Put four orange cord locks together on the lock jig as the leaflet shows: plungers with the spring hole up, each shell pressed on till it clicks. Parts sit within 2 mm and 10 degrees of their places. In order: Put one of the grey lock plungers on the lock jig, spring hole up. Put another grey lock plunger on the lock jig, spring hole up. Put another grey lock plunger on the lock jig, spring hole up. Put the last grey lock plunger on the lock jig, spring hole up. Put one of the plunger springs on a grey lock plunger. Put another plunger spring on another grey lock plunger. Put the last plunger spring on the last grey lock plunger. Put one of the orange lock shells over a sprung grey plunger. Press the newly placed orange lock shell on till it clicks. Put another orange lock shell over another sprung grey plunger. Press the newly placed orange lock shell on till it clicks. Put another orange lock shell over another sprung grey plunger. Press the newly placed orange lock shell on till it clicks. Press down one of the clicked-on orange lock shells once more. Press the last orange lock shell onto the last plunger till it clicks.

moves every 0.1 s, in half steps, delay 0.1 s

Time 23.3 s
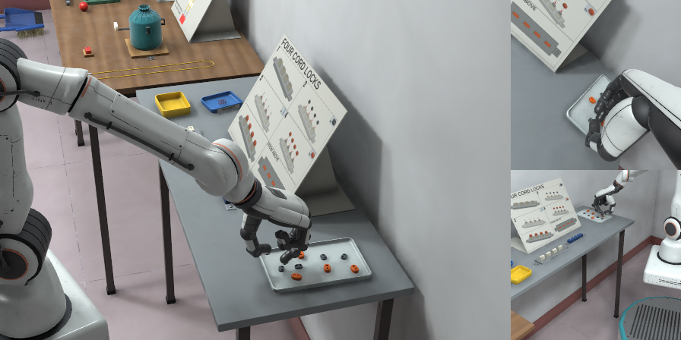C533 R511753571500600500590500545014t524548654i526586657m505581678r486557594l470556585e390645552

R540484512500454500500
R547492514503442501500
R547496514503436501500
R547498514503432501500
R544500513503432501500
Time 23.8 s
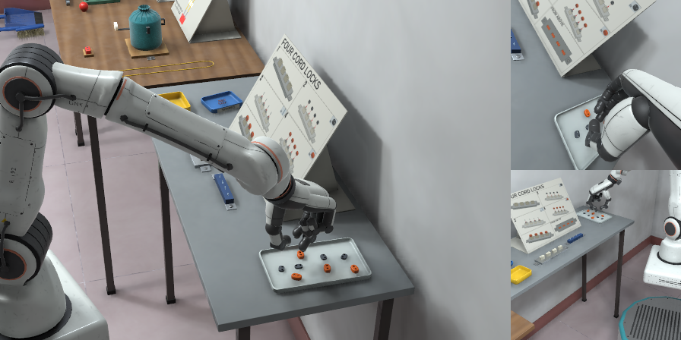C533 R522750575500600499557501582014t525548654i526586657m505581678r486557594l470556585e414650550

R542502511503434501500
R542502513503434501500
R545504514503434501500
R542512513503438501500
R537518511501448502500
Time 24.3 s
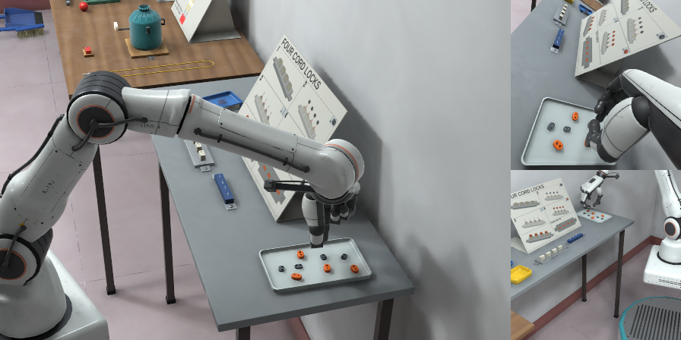C533 R534750579501600500498500600014t524548654i526586657m505581678r486557594l470556585e442665550

R523520507501462502500
R509520503501476502500
R500514500500486500500
hold
hold
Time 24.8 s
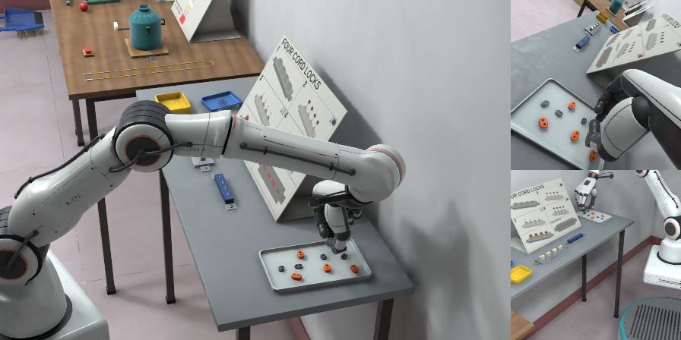C533 R539755580500600501471500596014t524548654i526586657m505581678r486557594l470556585e451674551

hold
hold
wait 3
R492498494
R485498488
R479500482
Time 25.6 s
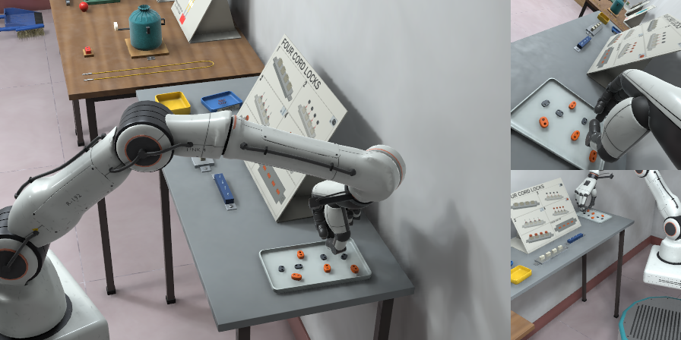C533 R538755579500600500471500596014t524548654i526586657m505581678r486557594l470556585e450673550

R476504479
R482506483
R489508491
hold
R498500501
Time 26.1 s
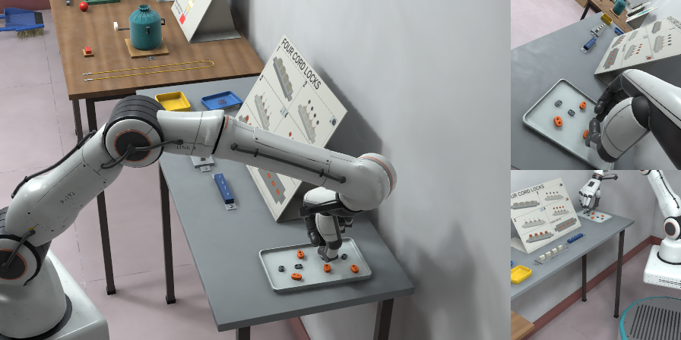C533 R534757575500600500471500596014t524548654i526586657m505581678r486557594l470556585e448670549

hold
hold
R497498499
R497500499
hold
R498500501
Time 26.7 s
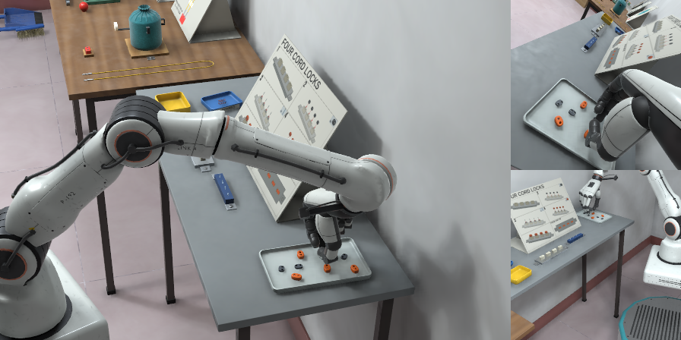C533 R534757575500600500471500596014t524548654i526586657m505581678r486557594l470556585e448670549

R498500501
R497502499
R497502499
hold
R498500501
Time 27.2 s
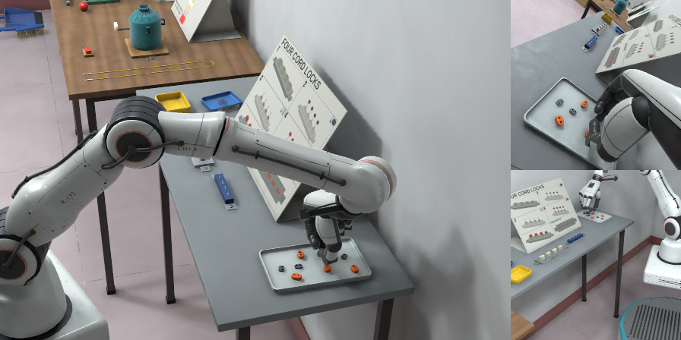C533 R534758575500600500471500596014t525548654i526586657m505581678r486557594l470556585e448670549

R498502501
hold
R497502499
Rm500500499
R497498499
Rm501501500
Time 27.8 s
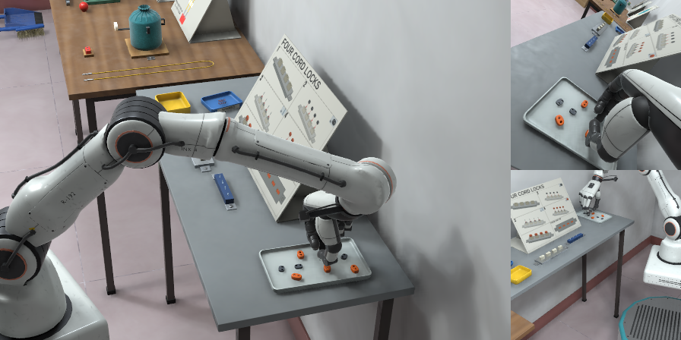C533 R534759575500600500471500596014t524548654i525586657m505580677r486557594l470556585e448671549

R498496501m501502501
Rm501501501
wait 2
R496500499m500499500
R497502499498500501500
R501500497
R508500497
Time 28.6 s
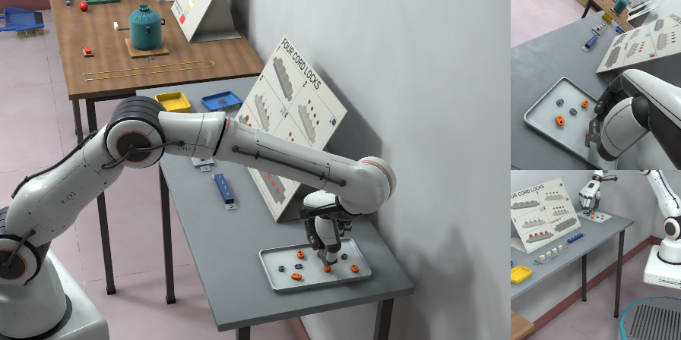C533 R534759575500600500471500596014t524548654i525585657m505580678r486557594l470556585e448671549

R511500496m501501500
R515500495m502502500
R516500492m502503501
R515500493
R513500494
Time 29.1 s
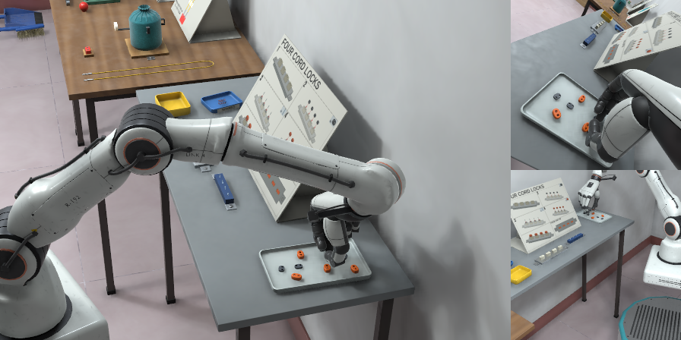C533 R538759574499600500471500596014t524548654i526586657m506581678r486557594l470556585e452675549

R511500496m500502502
Rm500501502
Rm499500502
R497496499
R499490498m500501500
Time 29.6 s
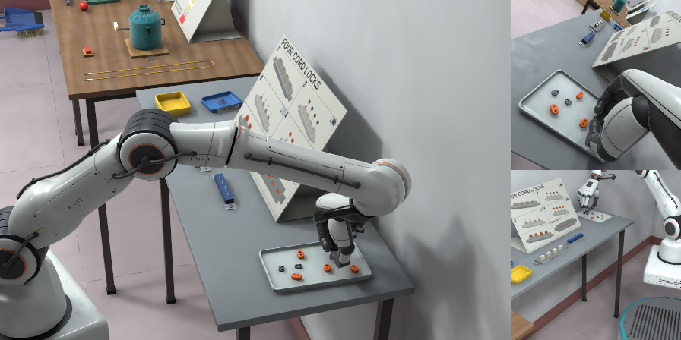C533 R540758573500600500471500596014t524548654i526585657m505581679r486557594l470556585e453676548

R500484500
R498482501m501500498
R496486501m501500499
hold
hold
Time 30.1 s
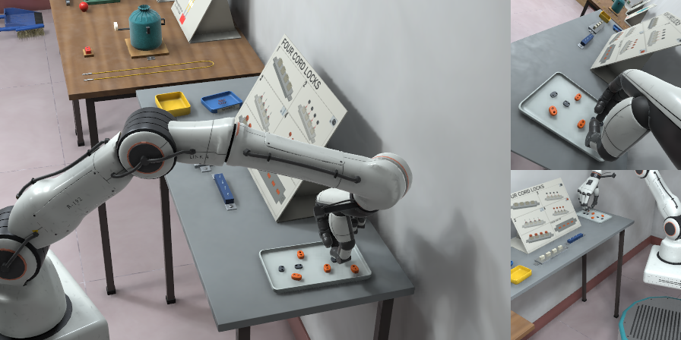C533 R540755573500600499471500596014t524548654i525586657m505581678r486557594l470556585e453676549

hold
Rt498500500m502477463
Rm503482430
R504498505m502492442
R510500511i501500500m500502475
R517506520t499500501m500499497
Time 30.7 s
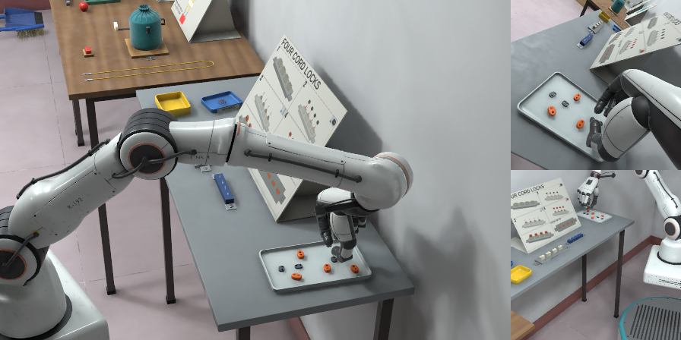C533 R541756575499600499471500596005t522548654i526585657m508563611r486557594l470556585e454677549

R520510523t500500501m500499497
R514514516t502500500m500501495
R504514507501500497500i499500500m500501496
R498508501
hold
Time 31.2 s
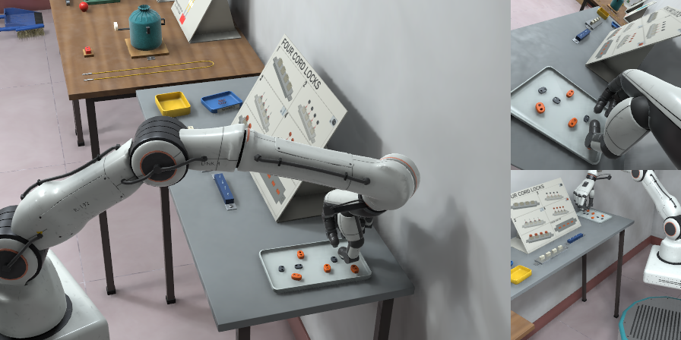C533 R545759578500600500471500596005t524547655i526585657m508562606r486557594l470556585e457681550

hold
hold
R496500499
R491504499
R487512498
R487518498500498500500
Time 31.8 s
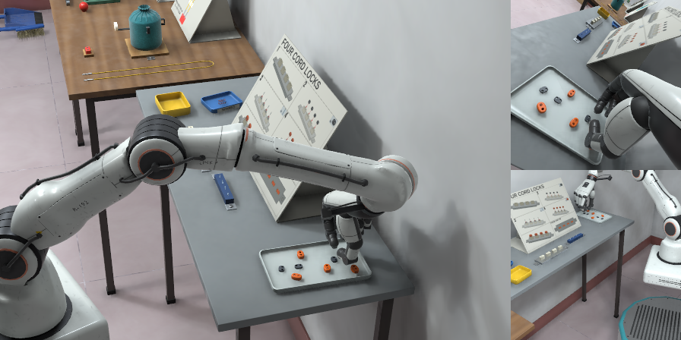C533 R544760578500600500471500596005t524547655i526585657m508562606r486557594l470556585e456679550

R491516499
R496510499
R497504499
hold
hold
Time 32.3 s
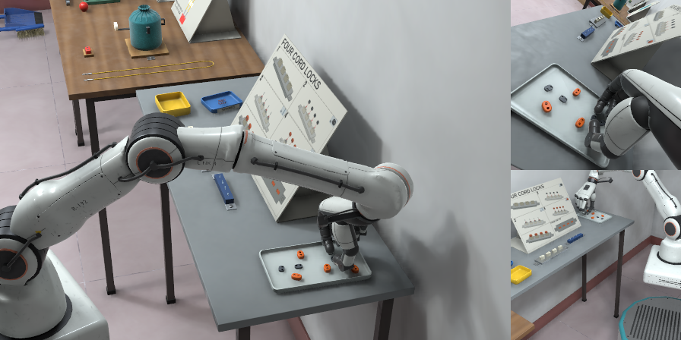C533 R542764577500600500470500595005t524547655i526585657m508562606r486557594l470556585e456679550

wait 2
R498500501
R498502501
hold
R498500501
R498502501
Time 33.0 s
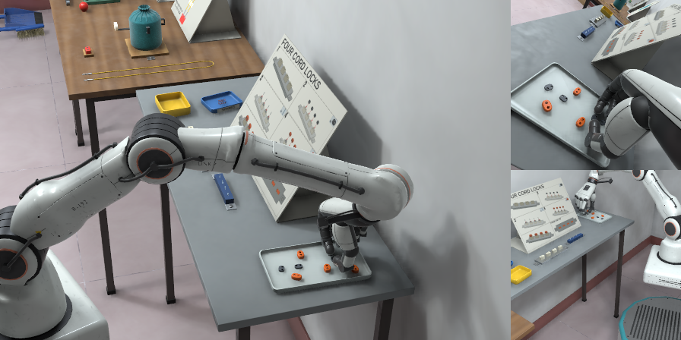C533 R542764577500600500470500595005t524547655i526585657m508562606r486557594l470556585e456679550

hold
R497502499
hold
R498500501
R498500501
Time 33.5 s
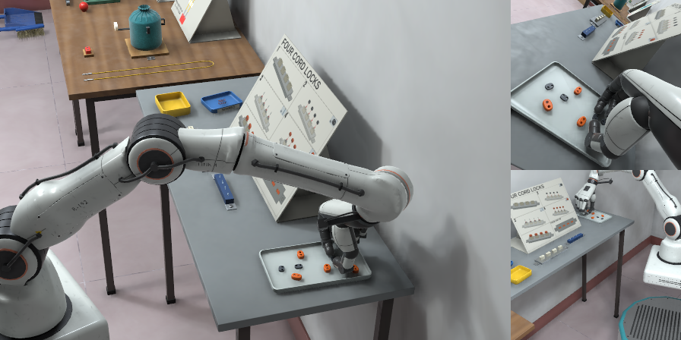C533 R542765577500600500470500595005t524547655i526585657m508562606r486557594l470556585e456680550

R498502501
hold
R497502499
R497498499
Ri499501501
hold
R498498501
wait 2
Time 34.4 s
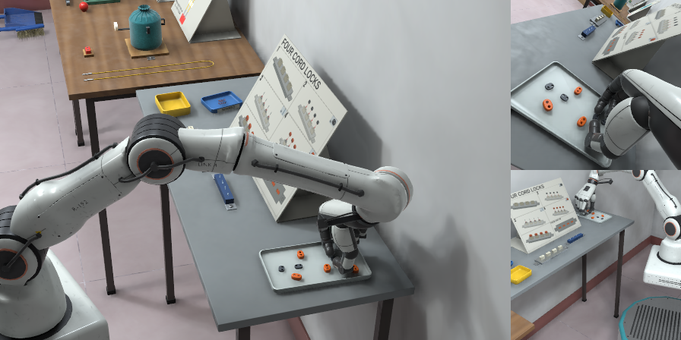C533 R542765577500600500470500595005t524547655i525585657m508562606r486557594l470556585e456680550

R499500503
hold
R499500503
hold
Rm499500500
Ri500501501
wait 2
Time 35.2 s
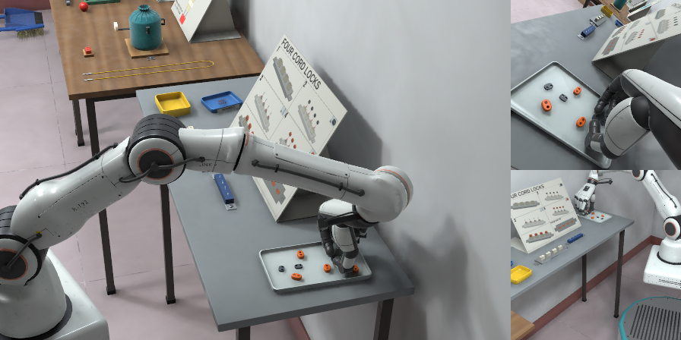C533 R542765578500600500470500595005t524547655i526585656m508562606r486557594l470556585e456680550

Rt500505500i501496500
R497502499i502495500m499500500
Rt500505500
Rt500499499i500501500
Rt501501498i500499499m501500497r500500497l500500498
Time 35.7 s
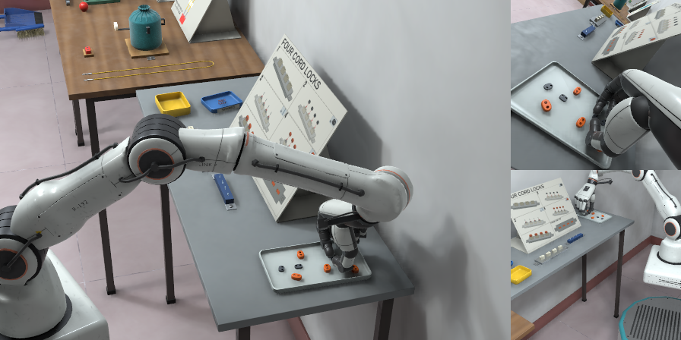C533 R542765578500600500470500595000t524551655i528582657m507562606r486557594l470556585e456680550

Ri499499499m501500495r500500496l501500496
Rr500500496
Rt500502500m501500495r500500496l501501497
Rr500501497l500501497
Rm501500497r500501497
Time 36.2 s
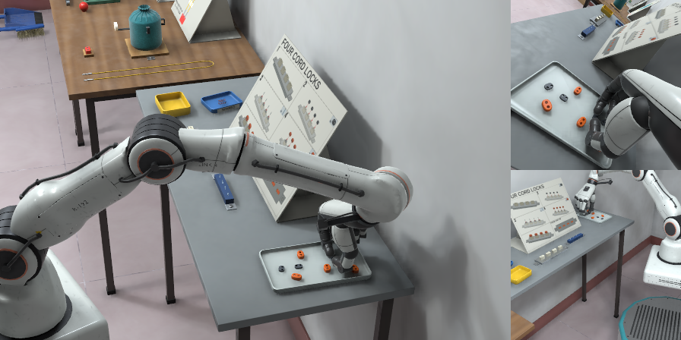C533 R542766578500600500470500595000t524550654i527582656m508562599r486557589l470556580e456680550

Ri499499500
hold
R498500501
hold
hold
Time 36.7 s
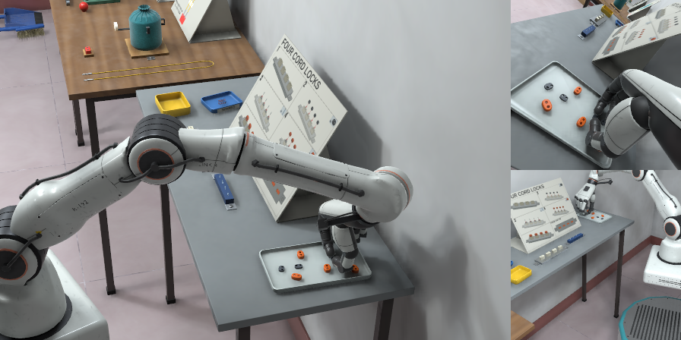C533 R542766578500600500470500595000t524550654i526582656m509562597r486558587l470557578e456680550

R498494501
R498488501
R498478501502502499500
R498466501i500498499
R492446503500502500500
R484426510500504500500
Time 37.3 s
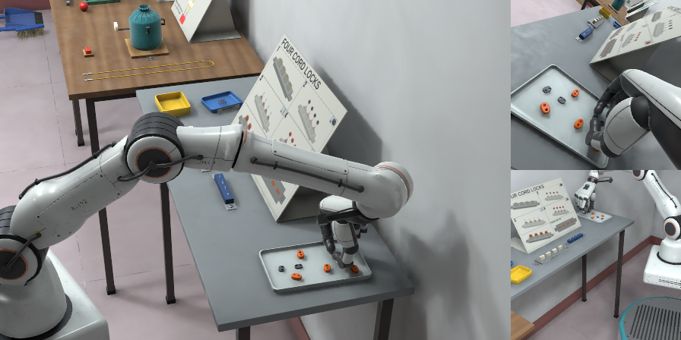C533 R542760578500600501471499596000t524551655i526582656m509562597r486558587l470557578e454677550

R461426528500512500500i500498500
R437440544498520501500
R418458557498528501500
R409474562500532500500
R404484566502534499500
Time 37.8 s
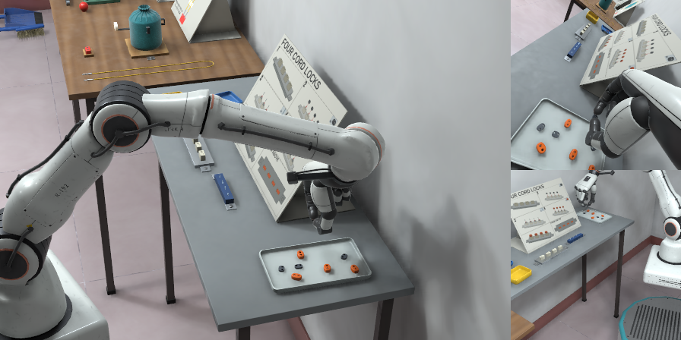C533 R528745588500600499489501599000t524551655i526582657m509562597r486558587l470557578e432658554

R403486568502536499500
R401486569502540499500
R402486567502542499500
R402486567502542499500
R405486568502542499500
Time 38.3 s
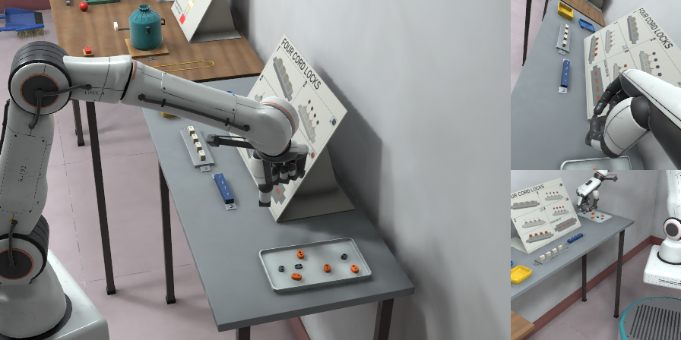C533 R502742607500600500526500597000t524551655i526582657m509562597r486558587l470557578e398646555

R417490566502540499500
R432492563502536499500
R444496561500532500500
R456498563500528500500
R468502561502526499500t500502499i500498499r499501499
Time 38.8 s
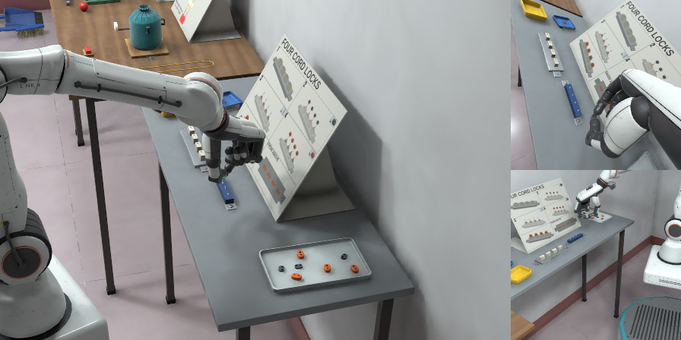C533 R482740625500600499557500582000t524552654i526581656m509562597r486558587l470557578e380645549

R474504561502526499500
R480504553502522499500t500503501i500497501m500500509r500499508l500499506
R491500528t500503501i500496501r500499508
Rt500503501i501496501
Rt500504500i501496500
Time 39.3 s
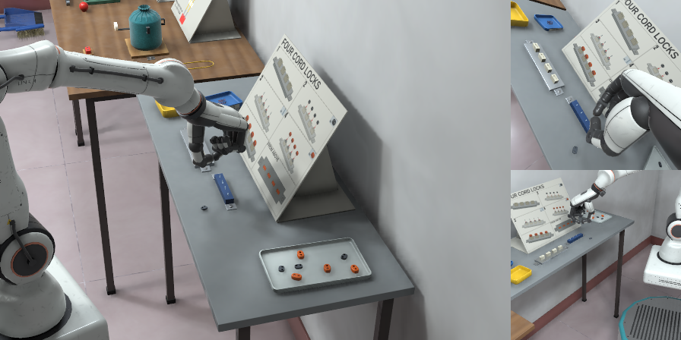C533 R477741637501600500570500571000t525555655i526578657m509561605r486557593l469556584e381645548

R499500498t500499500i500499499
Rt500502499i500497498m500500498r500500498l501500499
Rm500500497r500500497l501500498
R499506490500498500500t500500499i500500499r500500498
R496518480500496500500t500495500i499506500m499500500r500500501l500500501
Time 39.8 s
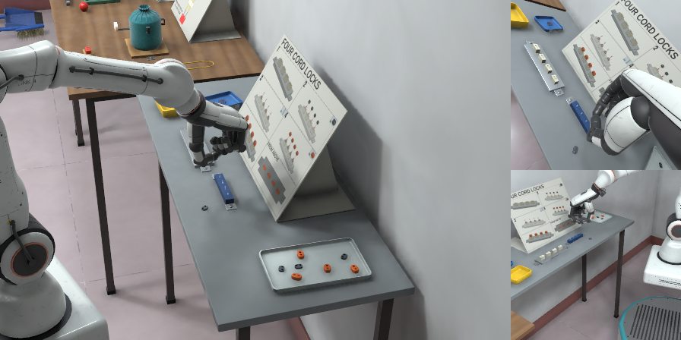C533 R477741637501600500570499571000t524557654i527575656m509562603r486557592l470556583e381645548

R492540465500490500500t500491501i499510500m499500502r500500502
R489554453501482502500t500492501r500500502
R489564449501480502500l501500501
R491562454500482500500
R494550470500486500500
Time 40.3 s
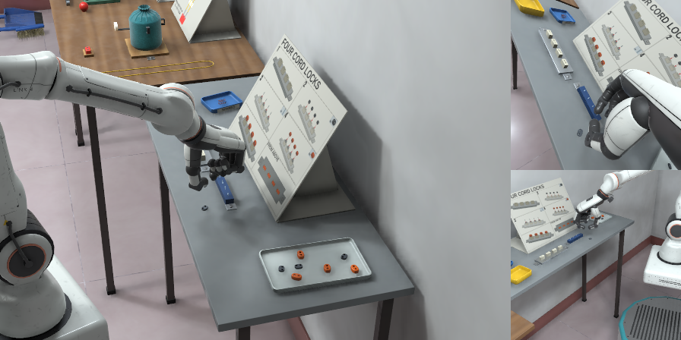C533 R475755626500600500560500580004t524548655i526585656m509562605r486557594l470556584e380645548

R497532484
R498516494
hold
hold
R500498500500498500500
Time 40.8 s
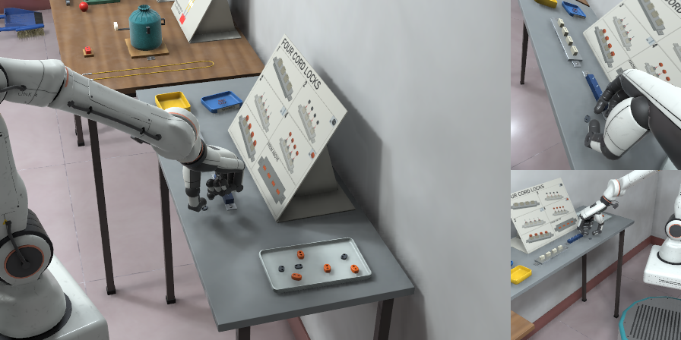C533 R474761624500600500556500583005t524548655i526585656m509562605r486557594l470556585e382645550

hold
hold
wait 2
R498504501
R494508502
R493516504
